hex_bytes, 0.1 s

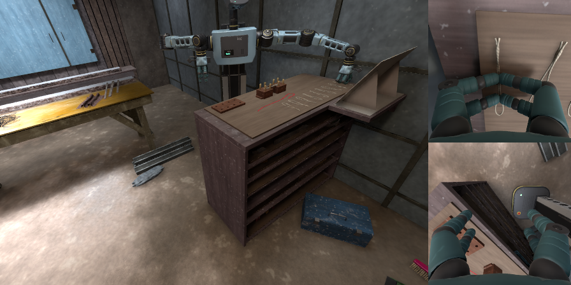R -99 375 1288, 0 100 0, 4 0 100, 89, tips 18 -53 131, 19 53 131, -19 53 131, -19 -53 131. L 855 519 1347, 0 100 -1, -82 0 -58, 0, tips 19 5 109, 19 -7 109, -19 -7 109, -19 7 109. Base. Camera 1403, -5 57 82, 100 8 0

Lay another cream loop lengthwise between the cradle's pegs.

80080080080080080032E800800800800800800800800800800800800800800800800800800FFC8007F480380080080080080D8038007F3803800800800
